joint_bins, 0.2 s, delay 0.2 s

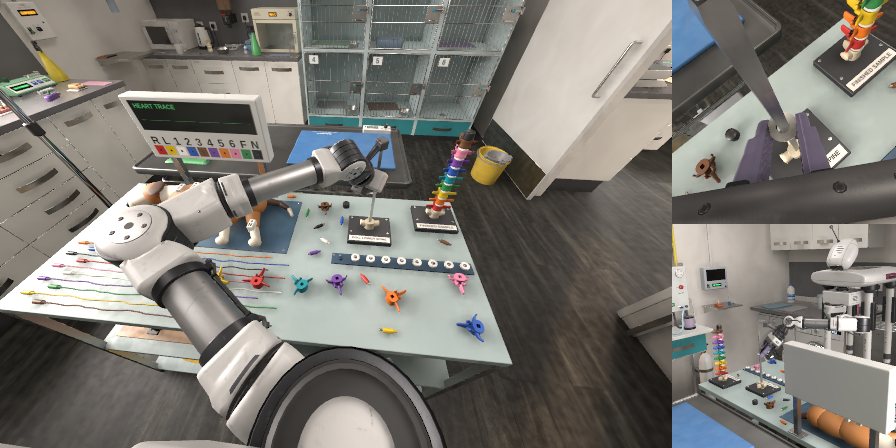R joints -63 98 84 118 103 52 -33, 799 -54 203, 61 -36 -71, -50 -87 1, 24. Torso joints 633. Base. Camera 250 7 605, 69 7 -72, 10 -100 0

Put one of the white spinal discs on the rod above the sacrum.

129 115 143 128 149 122 123 0 128 128 128 128
